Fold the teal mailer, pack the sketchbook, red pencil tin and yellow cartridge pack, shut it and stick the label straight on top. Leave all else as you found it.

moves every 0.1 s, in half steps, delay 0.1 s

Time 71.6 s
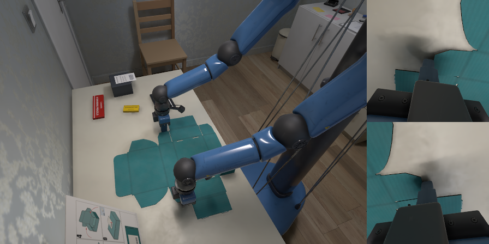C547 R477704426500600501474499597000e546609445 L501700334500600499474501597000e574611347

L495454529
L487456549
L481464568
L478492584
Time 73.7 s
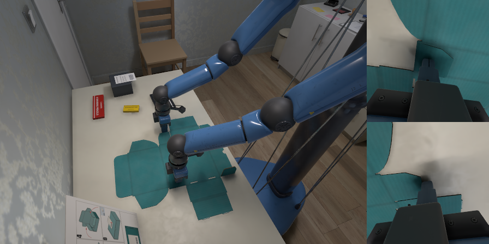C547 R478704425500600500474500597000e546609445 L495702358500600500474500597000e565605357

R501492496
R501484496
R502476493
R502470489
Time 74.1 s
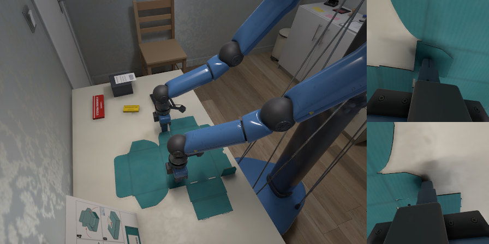C547 R478702425500600501474499597000e547610445 L495702358500600500474500597000e566605357

R504462482
R508456468
R513458447
R517470428
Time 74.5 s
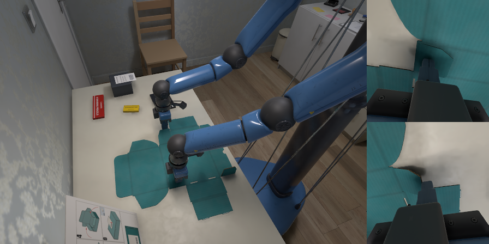C547 R479692421500600501474499597000e552613444 L495702358499600500474500597000e565605357

R521500414
R519522421 L509508495
R512534449 L518494479
R507540472 L529476462
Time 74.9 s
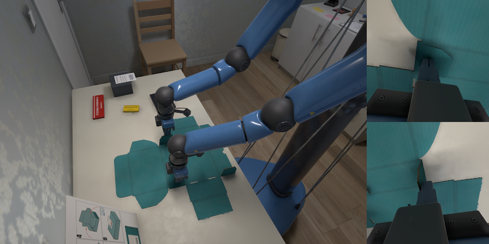C547 R483693404500600501474499597000e552611437 L496702357500600500474500597000e569608356

R506540481 L532464459
R506536487498500501500 L554464460
R502532495 L580468462
R501510515 L590478477
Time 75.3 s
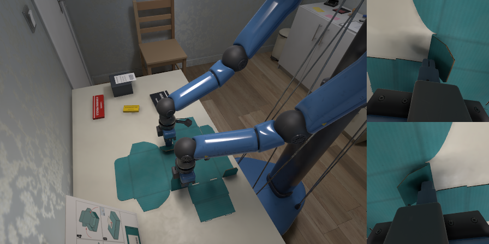C547 R484700401500600500474500597000e548607434 L503695349500600500474500597000e581616353

R499478539 L583486501
R501462557 L582490516
R516466571 L591492524
R536476581 L603492528
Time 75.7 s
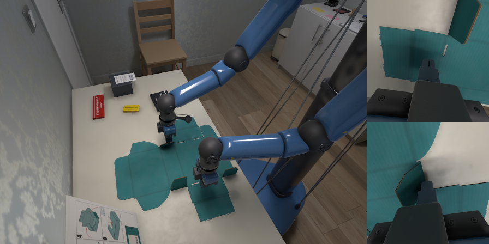C547 R484698408500600500474500597000e553612439 L522692348500600500474500597000e602625354

R559486577 L605488540
R574492567 L595486549
R584498558 L559492535
R586502553 L521498512
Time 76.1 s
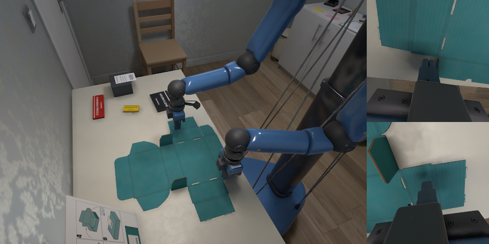C547 R496694424500600500474500597000e570623450 L543689356500600500474500597000e624628356

R586504553
R581504550 L498500501
R554502532
hold
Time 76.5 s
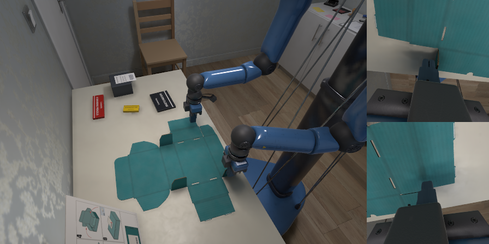C547 R514695435500600500474500597000e591628458 L546689357500600500474500597000e626628356

hold
hold
hold
R500500500
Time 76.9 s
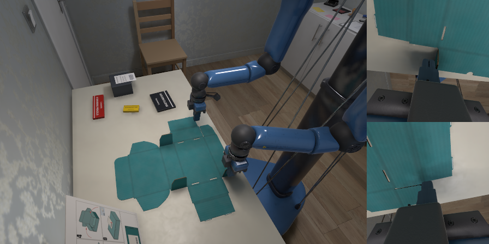C547 R517695436500600500474500597000e593628459 L546689358500600500474500597000e626628356

R513510506
R539532516
R548544517
R528536507
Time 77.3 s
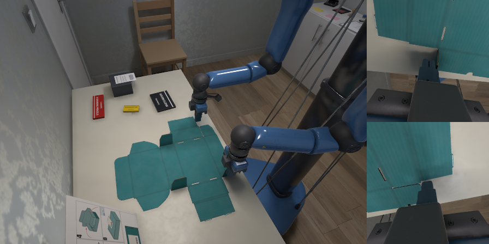C547 R522700439501600500474500597000e599628460 L546689358500600500474500597000e626628356

R508522497 L495504517
R503510490 L485516548
R501502491 L482532563
R501502496 L486552551
